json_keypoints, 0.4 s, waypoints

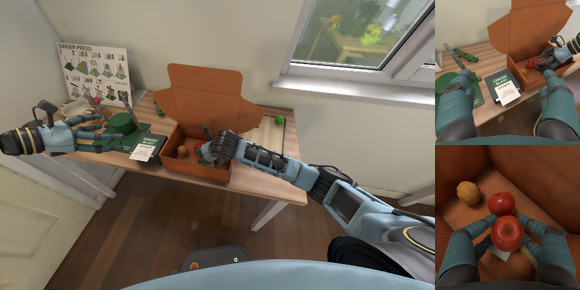R 498 -23 52, 52 21 -83, 38 -93 0, 31, tips 19 -24 130, 19 24 130, -19 28 131, -19 -29 131. L 485 270 236, 58 -64 -50, -74 -67 0, 112, tips 19 66 131, 19 -66 131, -19 -66 131, -19 66 131. Base. Camera 128 -9 566, 61 -9 -78, -15 -99 0
{"right": {"points": [436.3, -48.5, 151.1, 488.7, 0.8, 51.7, 508.1, -46.6, 51.6], "thumb": [18.9, -23.6, 130.2], "index": [18.6, 23.8, 130.5], "middle": [-18.6, 27.8, 130.8], "ring": [-18.6, -28.8, 130.7]}, "left": {"points": [415.2, 347.3, 296.1, 436.0, 226.2, 235.8, 533.7, 314.5, 235.9], "thumb": [18.6, 66.1, 131.0], "index": [18.6, -66.1, 131.0], "middle": [-18.6, -66.0, 131.1], "ring": [-18.6, 66.1, 131.0]}, "base": [0.0, 0.0, 0.000]}

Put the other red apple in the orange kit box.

{"right": {"points": [423.2, -66.5, 231.0, 470.3, -3.5, 131.6, 501.0, -78.9, 131.7], "thumb": [18.9, -39.7, 130.3], "index": [18.6, 39.7, 130.5], "middle": [-18.6, 42.2, 130.9], "ring": [-18.6, -43.0, 130.8]}, "left": {"points": [414.2, 346.1, 296.4, 435.7, 225.3, 235.7, 533.2, 313.7, 237.0], "index": [18.6, -66.2, 131.0], "middle": [-18.6, -66.2, 131.0]}, "base": [-0.1, 0.3, 0.000]}
